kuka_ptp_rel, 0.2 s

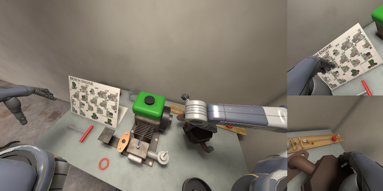R joints 48 95 -104 126 68 -108 151, 356 -260 186, 1 1 -100, 28 -96 -1, 96, tips 15 -10 123, 21 110 121, 4 109 123, -12 109 121, -28 105 101. L joints 102 72 -39 110 95 -107 -8, 298 435 362, 0 0 -100, -98 17 0, 96, tips 15 12 123, 21 -106 124, 4 -106 125, -13 -107 122, -28 -104 102. Torso joints 554. Base. Head 5 47. Camera 113 7 674, 68 5 -73, 8 -100 0

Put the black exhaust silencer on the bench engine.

R: PTP_REL {A1 1.17, A2 3.24, A3 4.08, A4 2.89, A5 0.83, A6 0.62, A7 -7.32}
R: GRIP(89.0)
R: SET_thumb({thumb_x -0.1, thumb_y 2.5, thumb_z -1.1})
R: SET_index({index_x -0.1, index_y -1.1, index_z -0.9})
R: SET_middle({middle_x 0.7, middle_y -1.0, middle_z -0.1})
